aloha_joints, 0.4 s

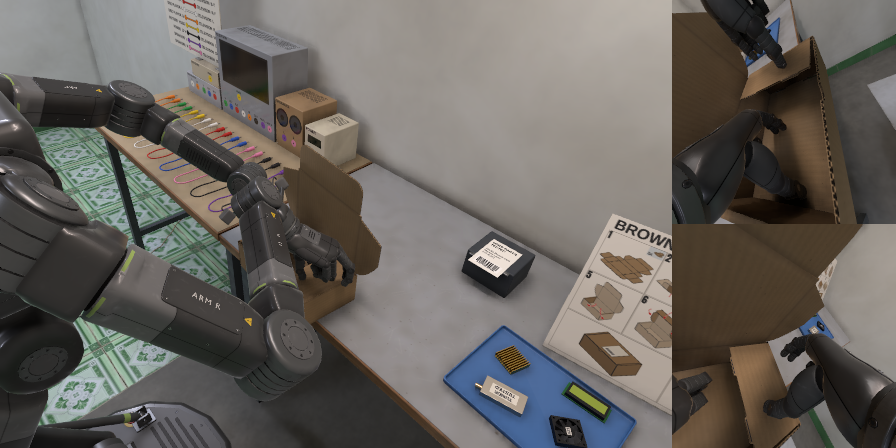R joints 41 32 -59 109 7 -114 100, 450 -206 901, 8 -9 -99, 62 -78 12, 74, tips 17 2 124, 24 91 126, 6 91 125, -10 40 66, -22 39 59. L joints 70 14 -104 73 82 -30 -11, 469 -59 815, 1 -2 -100, -33 95 -2, 91, tips 16 8 124, 24 -97 126, 6 -99 124, -10 -40 65, -21 -40 58. Torso joints 365. Base. Camera -13 -678 1555, 57 55 -61, 72 -69 6
[1.218, 0.239, -1.807, 1.273, 1.438, -0.522, -0.200, 0.95, 0.016, 0.008, 0.124, 0.024, -0.097, 0.126, 0.006, -0.099, 0.124, -0.010, -0.040, 0.065, -0.021, -0.040, 0.058, 0.708, 0.555, -1.038, 1.905, 0.123, -1.986, 1.738, 0.77, 0.017, 0.002, 0.124, 0.024, 0.091, 0.126, 0.006, 0.091, 0.125, -0.010, 0.040, 0.066, -0.022, 0.039, 0.059, 0.365, 0.000, 0.000, 0.000]

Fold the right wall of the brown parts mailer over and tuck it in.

[1.202, 0.236, -1.812, 1.256, 1.447, -0.521, -0.222, 0.79, 0.015, 0.004, 0.124, 0.024, -0.097, 0.126, 0.006, -0.098, 0.125, -0.010, -0.040, 0.065, -0.021, -0.040, 0.059, 0.746, 0.550, -1.104, 1.846, 0.202, -1.996, 1.870, 0.63, 0.015, 0.011, 0.124, 0.024, 0.087, 0.126, 0.006, 0.084, 0.125, -0.010, 0.040, 0.066, -0.021, 0.039, 0.059, 0.364, 0.000, 0.000, 0.000]
